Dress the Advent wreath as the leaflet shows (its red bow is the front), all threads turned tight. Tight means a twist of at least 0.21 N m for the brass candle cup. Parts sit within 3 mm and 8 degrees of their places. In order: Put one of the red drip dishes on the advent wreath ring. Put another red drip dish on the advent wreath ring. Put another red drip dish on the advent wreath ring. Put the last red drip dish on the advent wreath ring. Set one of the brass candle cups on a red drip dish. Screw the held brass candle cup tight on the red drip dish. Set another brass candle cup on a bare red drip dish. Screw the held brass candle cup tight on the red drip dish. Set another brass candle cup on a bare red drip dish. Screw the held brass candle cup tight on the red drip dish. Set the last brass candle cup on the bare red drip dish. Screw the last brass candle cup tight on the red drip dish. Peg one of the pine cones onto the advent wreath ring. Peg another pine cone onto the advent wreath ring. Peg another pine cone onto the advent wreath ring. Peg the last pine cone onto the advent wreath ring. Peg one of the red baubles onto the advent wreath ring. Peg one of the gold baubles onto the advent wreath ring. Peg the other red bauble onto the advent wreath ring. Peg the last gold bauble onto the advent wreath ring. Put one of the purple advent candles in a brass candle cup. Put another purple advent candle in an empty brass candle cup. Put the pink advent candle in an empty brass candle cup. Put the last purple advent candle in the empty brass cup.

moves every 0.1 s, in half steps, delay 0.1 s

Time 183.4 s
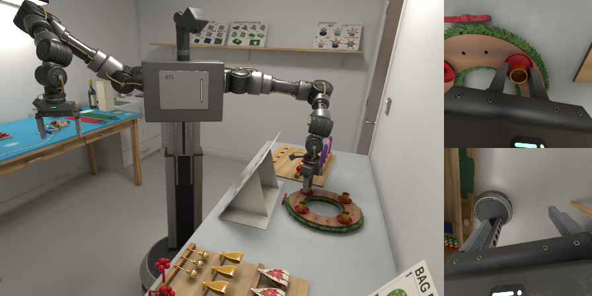C520 R357579498500600500401500484110e325478541 L601644530500600500557500582037e616545580

hold
L500498500500500500482
hold
hold
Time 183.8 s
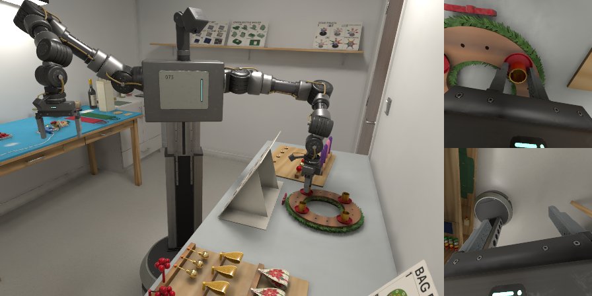C520 R357579498500600500401500484110e325478541 L601644530500600500552500586030e616545580

hold
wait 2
L500500500500546500500
L500500500500592500500
L500500500500616500500
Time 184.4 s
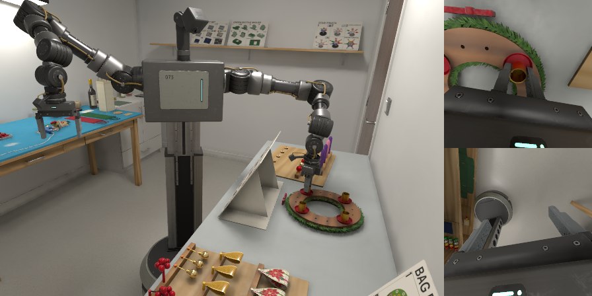C520 R357579498500600500401500484110e325478541 L601644530500600500560500580028e616545580

L500500500500618500500
L500500500500620500500e500494497
L500500500500618500500
L500500500500618500500
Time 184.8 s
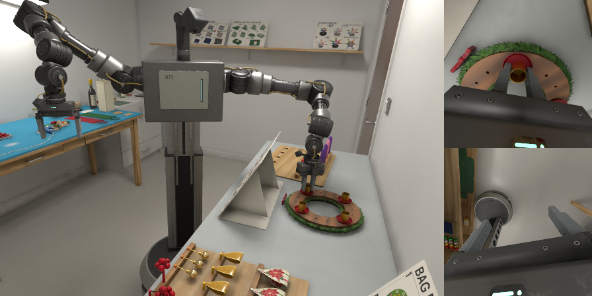C520 R357579498500600500401500484110e325478541 L601644530500600500599500510028e616544580

L500500500500616500500
L500500500500618500500
L500500500500618500500
L500500500500620500500e500494497
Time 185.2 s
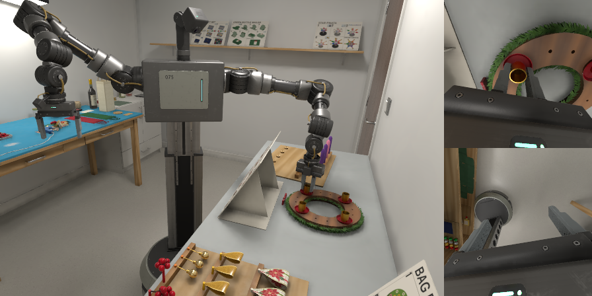C520 R357579498500600500401500484110e325478541 L601644530500600500575500434028e616544580

L500500500500618500500
L500500500500616500500
L500500500500616500500
L500500500500618500500
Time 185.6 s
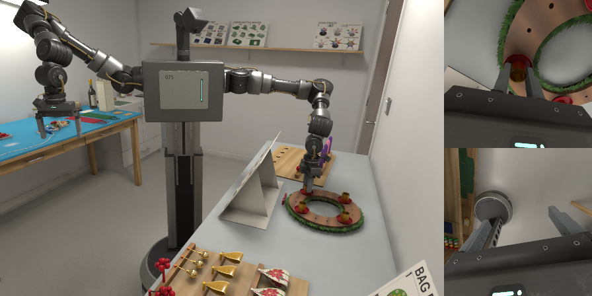C520 R357579498500600500401500484110e325478541 L601644530500600500492500400028e616543580

L500500500500618500500e500494497
L502500499500620500500
L502500499500620500500
L502500499500618500500
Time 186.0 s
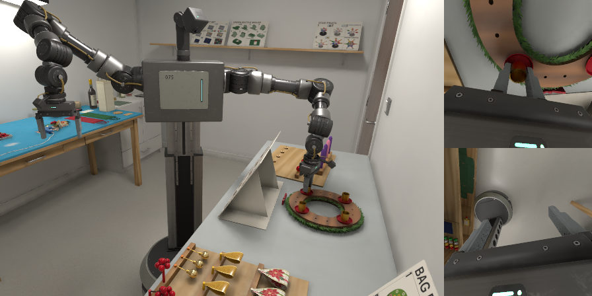C520 R357579498500600500401500484110e325478541 L601644530500600500428500431028e616543580

L500498497500618500500
L499498498500620500500
L499498498500618500500e500492493
L499498498500618500500
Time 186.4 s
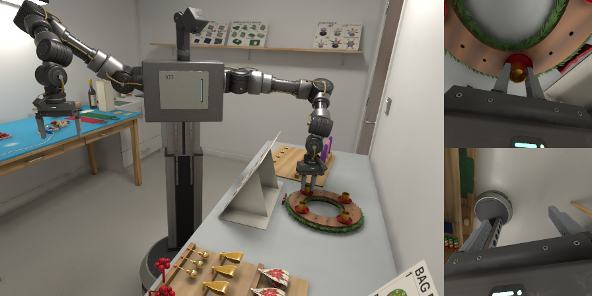C520 R357579498500600500401500484110e325478541 L601644530500600500400500506028e616543580

L499498498500618500500
L499498498500618500500
L499498498500618500500
L499498498500618500500
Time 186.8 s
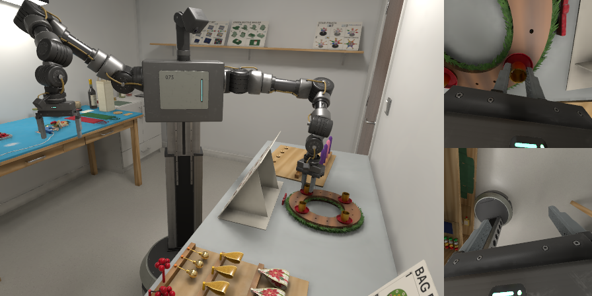C520 R357579498500600500401500484110e325478541 L601644530500600500437500578028e616542579

L499498498500612500510
L499498498500572500509e500492497
L499498498500530500500
hold
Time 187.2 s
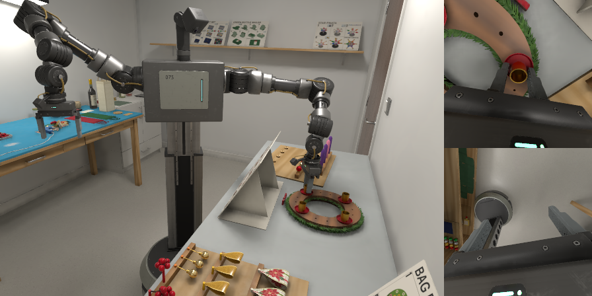C520 R357579498500600500401500484110e325478541 L601644530500600500505500600038e616541578

L501500502500492500500
L501500502500454500500
L501500502500412500500
L498500501500388500500
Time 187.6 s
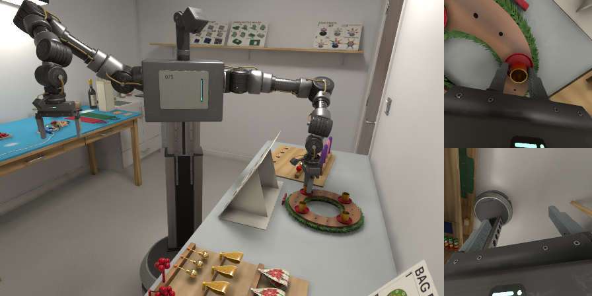C520 R357579498500600500401500484110e325478541 L601644530500600500495500600037e616541578

L498500501500384500500
L500500500500384500500
L500500500500384500500
L500500500500384500500e501496502
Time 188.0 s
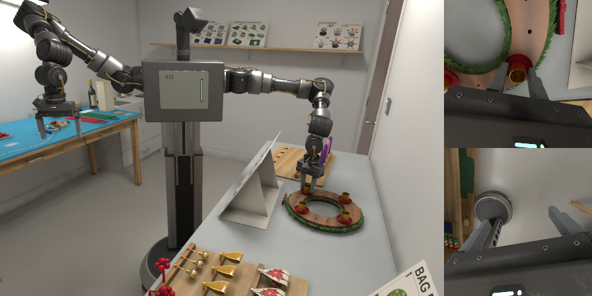C520 R357579498500600500401500484110e325478541 L601644530500600500425500566037e616542579

L500500500500384500500
L500500500500382500500
L500500500500382500500
L500500500500384500500
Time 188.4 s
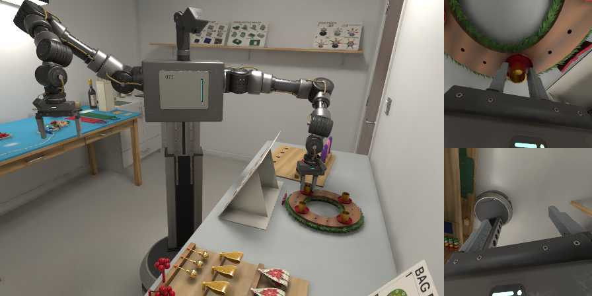C520 R357579498500600500401500484110e325478541 L601644530500600500400500490037e616542579

L500500500500386500500
L500500500500384500500
L500500500500384500500e499500496
L500500500500382500500
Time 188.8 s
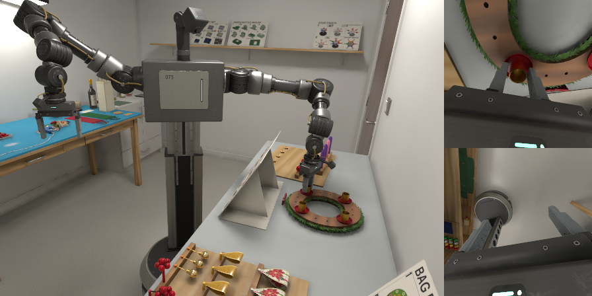C520 R357579498500600500401500484110e325478541 L601644530500600500438500422037e616543580

L500498500500390500500
L500500503502428499500
L500500500500472500500
hold
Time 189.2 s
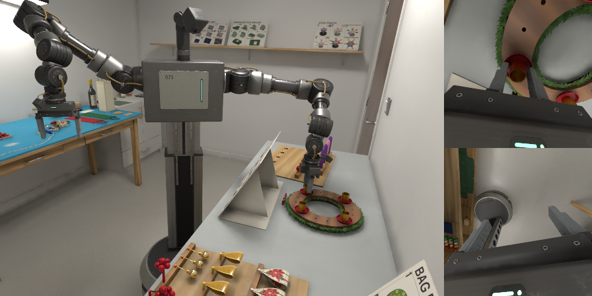C520 R357579498500600500401500484110e325478541 L601644530500600500504500400037e616543580

L500500500500500500482
hold
hold
hold
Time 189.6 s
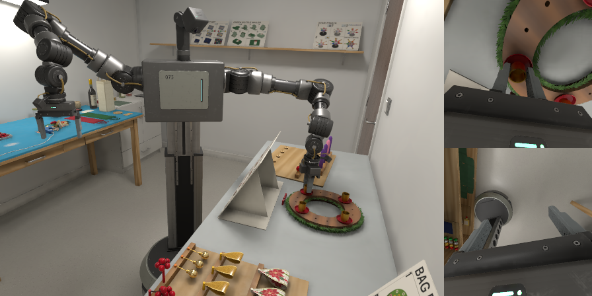C520 R357579498500600500401500484110e325478541 L601644530500600500506500400028e616543580

hold
hold
L500498500500546500500
L500498500500592500500
L500498500500614500500
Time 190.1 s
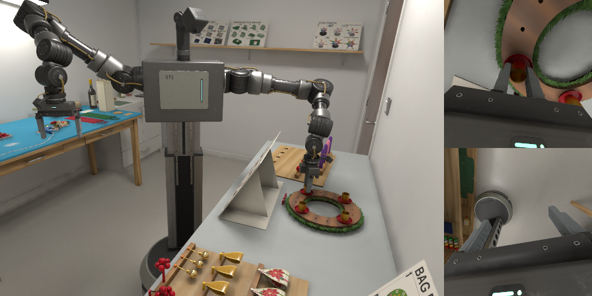C520 R357579498500600500401500484110e325478541 L601644530500600500487500401028e616543580

L500498500500616500500e500492493
L500498500500616500500
L500498500500616500500
L500498500500616500500
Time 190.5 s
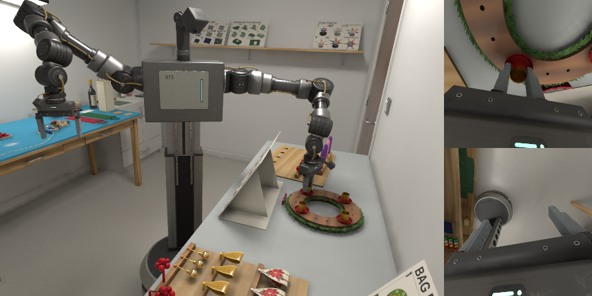C520 R357579498500600500401500484110e325478541 L601644530500600500419500441028e616542579

L500498500500618500500
L499498498500616500500
L499498498500616500500
L499498498500616500500
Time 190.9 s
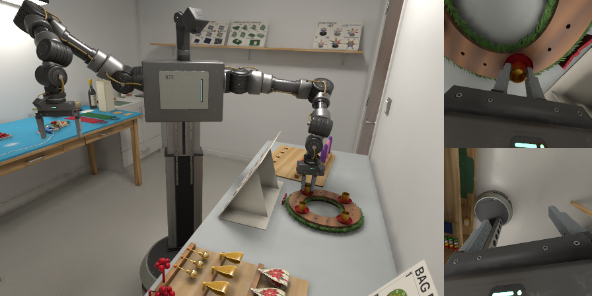C520 R357579498500600500401500484110e325478541 L601644530500600500402500519028e616542579

L500498500500616500500e500492497
L500498500500616500500
L500498500500618500500
L500498500500620500500
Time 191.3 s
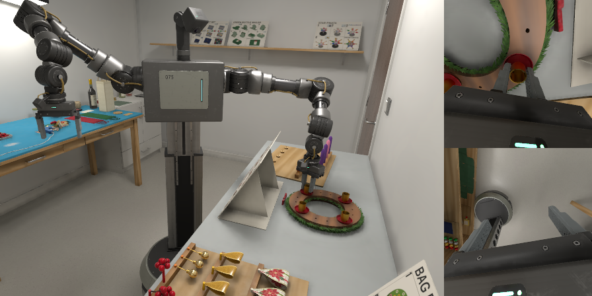C520 R357579498500600500401500484110e325478541 L601644530500600500446500584029e616541579

L500500500500610500500
L500500500500574500500
hold
hold
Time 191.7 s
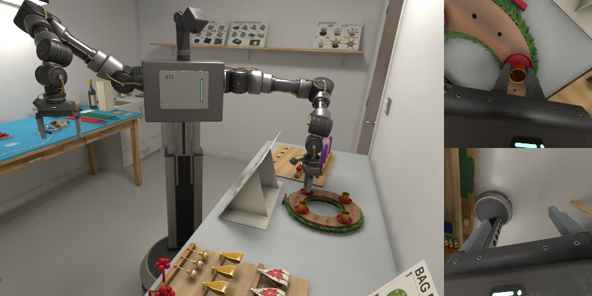C520 R357579498500600500401500484110e325478541 L601644530500600500504500600028e616541579

hold
L499500498500502500513
hold
hold
hold
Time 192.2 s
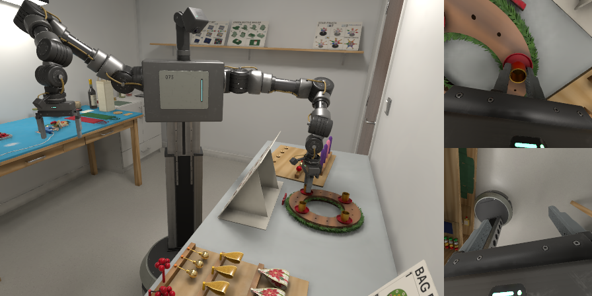C520 R357579498500600500401500484110e325478541 L601644530500600500505500600041e616542579

hold
hold
L501488502
L501466502
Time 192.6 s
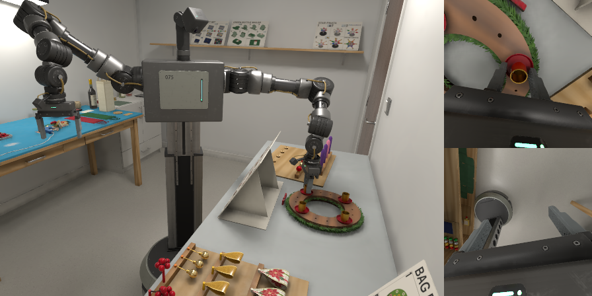C520 R357579498500600500401500484110e325478541 L601644530500600500505500600041e616542579

L506448518500494500500
L514444549500480500500
L524456579500468500500
L532476601500462500500
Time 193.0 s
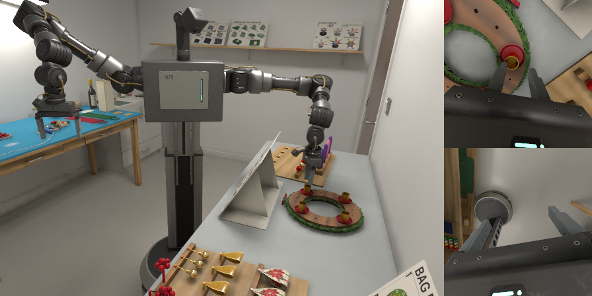C520 R357580497500600500401500484110e325478541 L603634536500600500497500600041e617539586

L534492607500460500503
L535500608500458500500e483500615
L534500607500458500500e478504611
L532500608501458502500e472502610
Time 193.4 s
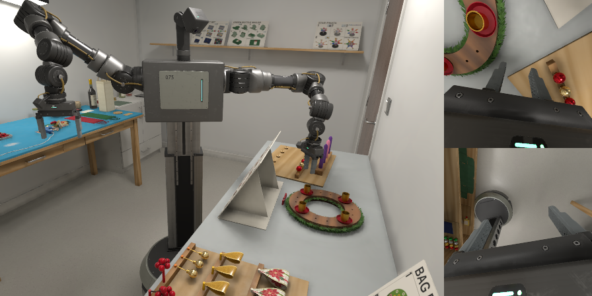C520 R357579498500600500401500484110e325478541 L610633558500600499469501595044e616537609

L533500612501458502500e465498608
L535500611502460499500e461500601
L534500609502460499500
L534500607500458500500
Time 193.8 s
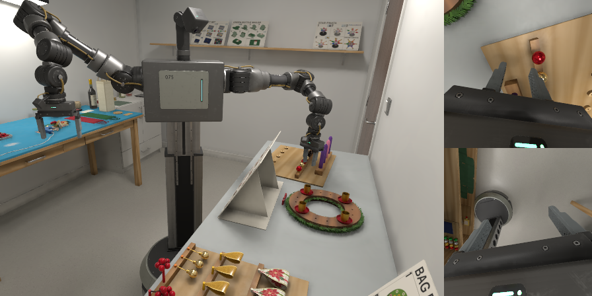C520 R357579498500600500401500484110e325478541 L616632580500600500443500582044e609537631

L535500608500458500500e449492585
L535500608500458500500e452498576
L534500609500458500500e450498567
L535500608502460499500e456494555
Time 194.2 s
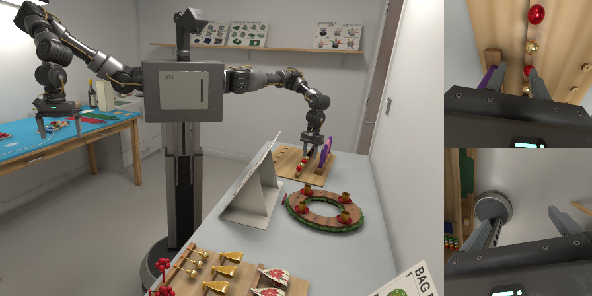C520 R357580498500600500401500484110e325479541 L623633602500600500421500561044e599536648

L534500607502460499500e458496548
L535504608502460499500e461500541
L530510595500462500500
L523520575500468500500
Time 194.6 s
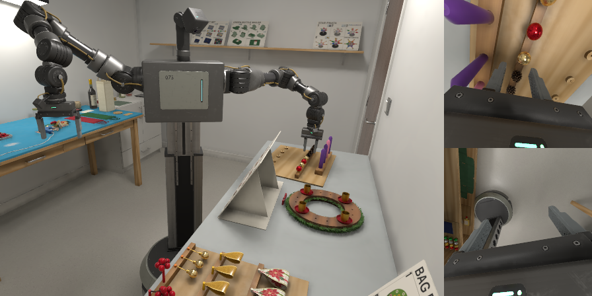C520 R357580498500600500401500484110e325479541 L630633624500600500407500537044e591536659

L513522545500478500500
L506512518
hold
L499500498502500499500
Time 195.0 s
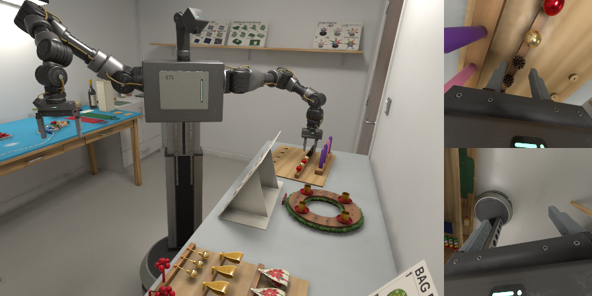C520 R357579498500600500401500484110e325479541 L633636632500600500403500524044e588537661

hold
hold
L500518500
L500536500
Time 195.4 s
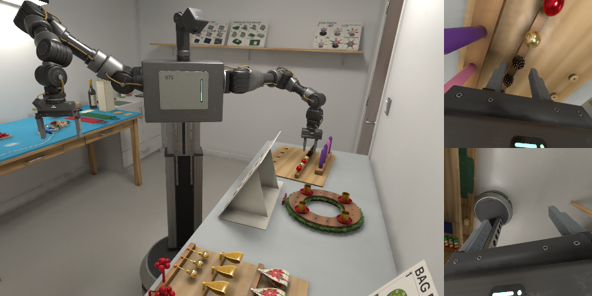C520 R357579498500600500401500484110e325479541 L632636632500600500403500524044e588537661

L500540500e504532495
L500532500e502528496
L499524498e500518497
L500518500
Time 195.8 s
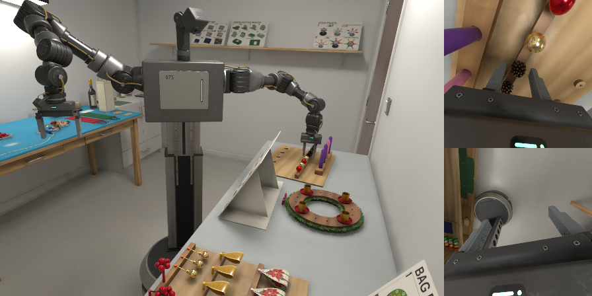C520 R357579498500600500401500484110e325478541 L632644632500600500403500524044e589542660

L500510500
hold
hold
L498500501500500500460
L498500501500500500460
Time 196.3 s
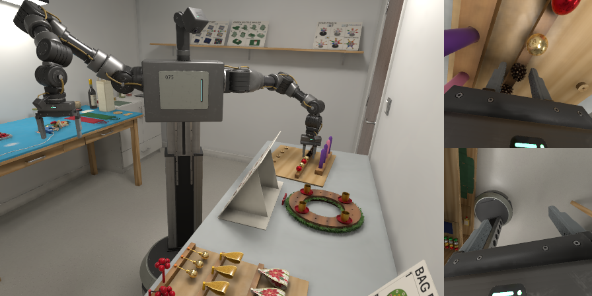C520 R357579498500600500401500484110e325478541 L632646632500600500403500524044e589544660

L500498500500500500460
L500498500500500500466
hold
hold
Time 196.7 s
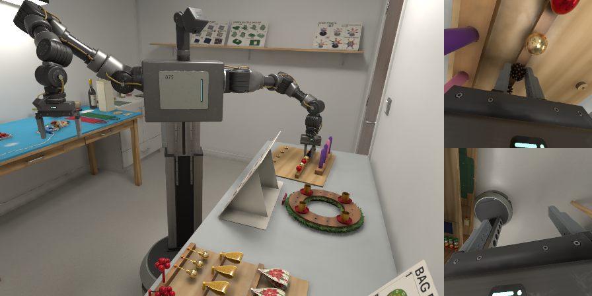C520 R357579498500600500401500484110e325478541 L632646632500600500403500524027e589544660

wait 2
L500476500
L499450496500496500500
L494428475500486500500
L485424449500474500500
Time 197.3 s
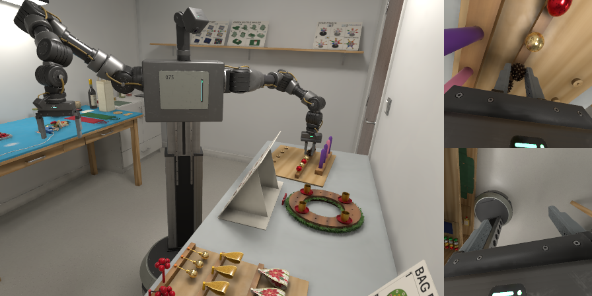C520 R357579498500600500401500484110e325478541 L632639631500600500403500522027e589540661

L479444421500468500500e520466483
L475472402498466501500e533480468
Re499498498 L475490389498464501500e546484448
L480498388500464500500e549494439
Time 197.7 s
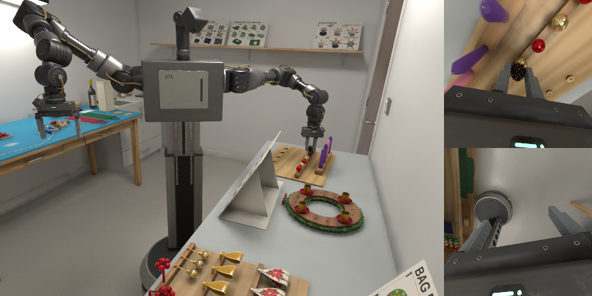C520 R357579498500600500401500484110e325478541 L628629615500600500400500500027e592534658

L482502389500466500500e552504432
L487500388498466501500e550520430
L492498389498466501500e547526425
L496500386500464500500e547524416
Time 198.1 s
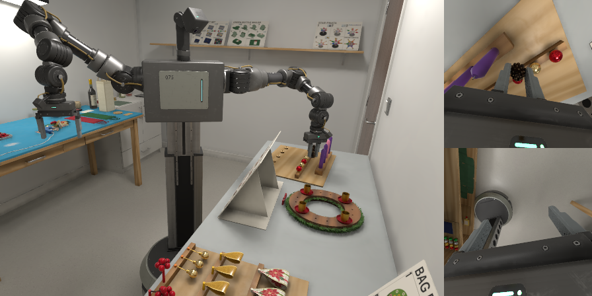C520 R357579498500600500401500484110e325478541 L625629592500600500403500476027e602534645

L499500384500464500500
L503500386500466500500
L506500386500466500500
L507500388500464500500
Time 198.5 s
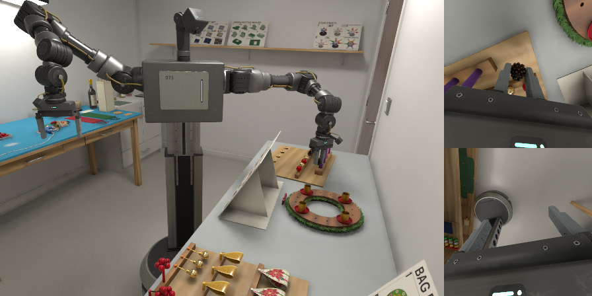C520 R357579497500600500401500484110e325479541 L625630566500600500413500450027e613537620

L508498390500464500500
L510498388500466500500
L511500387499466498500
L514500388499466498500e505496389
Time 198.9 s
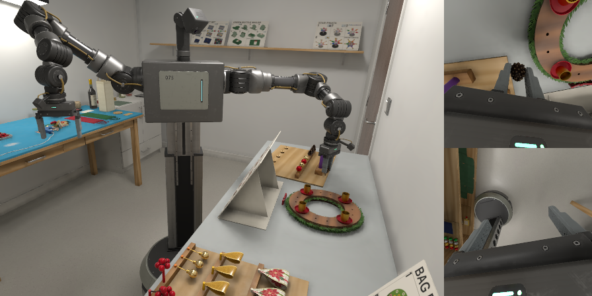C520 R357579498500600500401500484110e325479541 L627629546500600500426500432027e617537604

L515500389500466500500e498490387
L515498389500466500500
L517498388499466498500
L515500389499466498500
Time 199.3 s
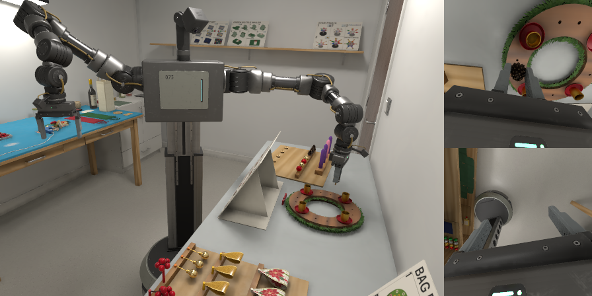C520 R357580498500600500401500484110e325478541 L630629523499600500445500416027e617536580

L515502389499466498500
L514506388499466498500
L514516395502466499500
L513526403502468499500e418534359
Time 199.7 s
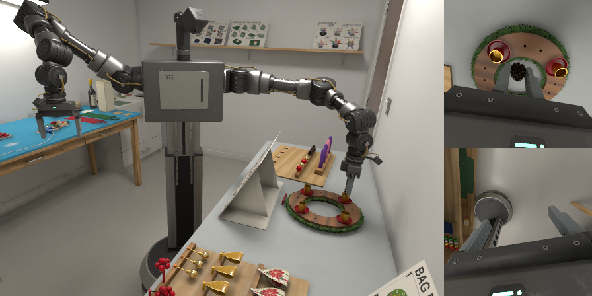C520 R357579498500600500401500484110e325478541 L633630501499600499467499406027e610539556

L509538431500472497500e425542389
L507546462498478497500e444550434
L504540489499486498500e469540468
hold
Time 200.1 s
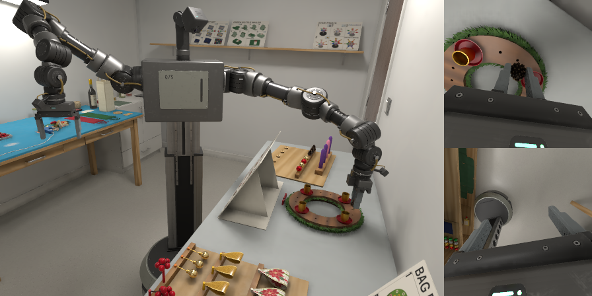C520 R357580497500600500401500484110e325478541 L634639488500600500486500401027e594549532

hold
hold
hold
L497508502
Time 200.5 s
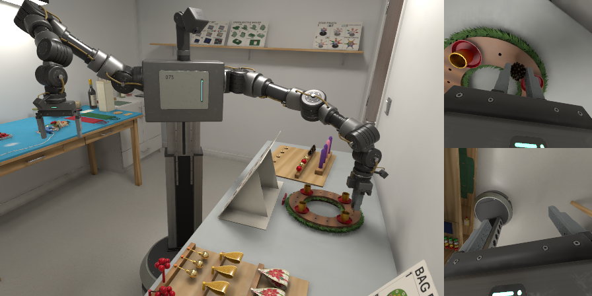C520 R357579498500600500401500484110e325478541 L635639488500600500486500401027e594549532

L498516504
L498520504
L500520500
L500520500
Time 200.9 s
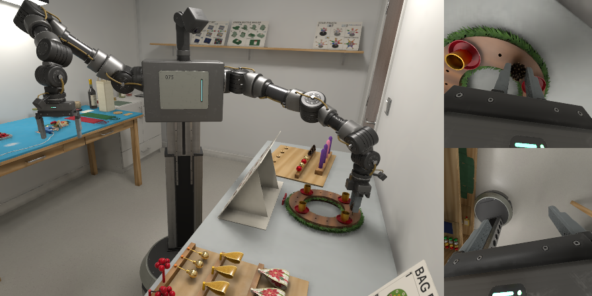C520 R357579498500600500401500484110e325478541 L634642489500600500486500401027e594551532

L500520500
L500518500
L500512500
L500506500
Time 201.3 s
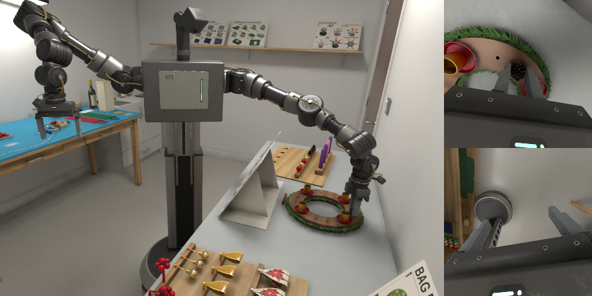C520 R357580497500600500401500484110e325478541 L634646489500600500486500401027e592554530

L500502500
hold
hold
L500502500500500500513
hold
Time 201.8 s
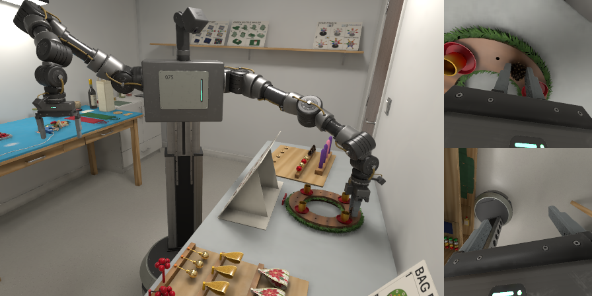C520 R357579498500600500401500484110e325478541 L634646489500600500486500401027e591555530

hold
L500500500
L500496500
L500478500
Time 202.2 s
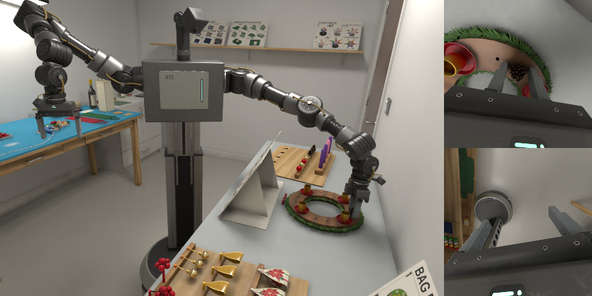C520 R357579498500600500401500484110e325478541 L634647489500600500486500401040e591555530

L500458503
L496440518501498502500
L489436538501496502500
L481450569500494500500
